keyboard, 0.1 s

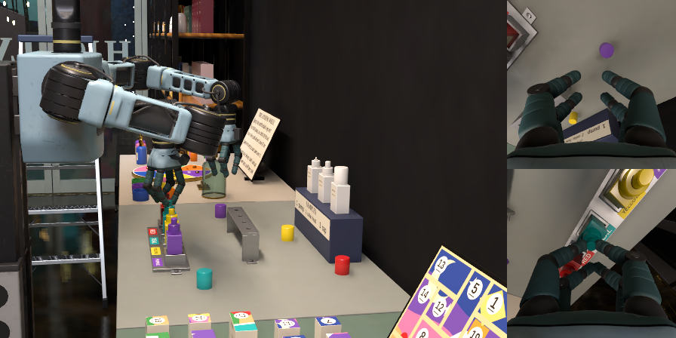R -219 409 1701, 0 100 0, -69 0 -72, 7, tips 19 -12 130, 19 11 131, -19 9 129, -19 -1 128. L -75 373 1909, 0 100 0, 46 0 89, 28, tips 19 22 131, 19 -22 131, -19 -22 131, -19 22 131. Base. Camera 523, 0 19 98, 100 -2 0

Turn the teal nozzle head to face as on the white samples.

R> d3 w1 e8 x7
